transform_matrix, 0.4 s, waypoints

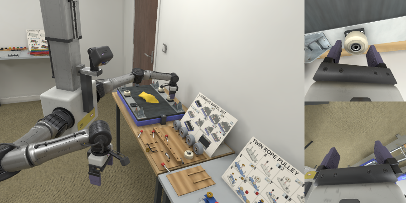R 406 -448 315, 0 0 -100, 0 -100 0, 94. L 512 723 114, 0 0 -100, -28 96 0, 68. Base. Camera 689 -986 932, -18 87 -46, 97 23 7
right matrix: 1.000 0.001 0.000 0.406 0.001 -1.000 -0.001 -0.448 0.000 0.001 -1.000 0.315; gripper: 0.094
left matrix: -0.960 -0.280 0.001 0.512 -0.280 0.960 -0.003 0.723 0.000 -0.003 -1.000 0.114; gripper: 0.068
base: 0.000 0.000 0.000

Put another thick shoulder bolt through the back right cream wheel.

left matrix: -0.960 -0.280 0.001 0.536 -0.280 0.960 -0.003 0.730 0.000 -0.003 -1.000 0.155
